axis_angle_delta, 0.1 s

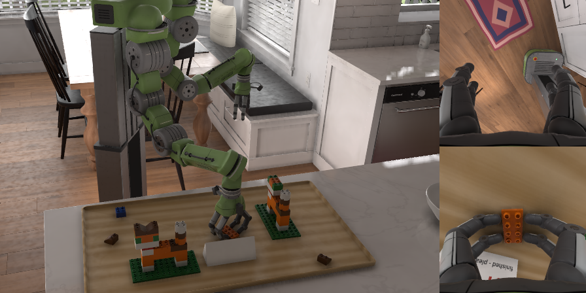R 421 -444 5, 0 -1 -100, 65 76 0, 35, tips 19 -25 130, 18 26 130, -18 26 130, -18 -26 130. L 316 397 72, 0 0 -100, 0 -100 0, 126, tips 18 74 147, 18 -74 147, -18 -74 147, -18 74 147. Base. Camera 625 -1721 982, -17 87 -46, 98 20 3

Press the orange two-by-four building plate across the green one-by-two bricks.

right position: -0.1 0.1 -0.3; rotation: 0.43 0.90 -0.01 0.2; gripper: 1.5; thumb: 0.0 1.0 0.0; index: 0.0 -1.1 0.0; middle: 0.0 -1.2 0.0; ring: 0.0 1.2 0.0
left position: 0.0 0.0 0.0
base: 0.0 0.0 0.0
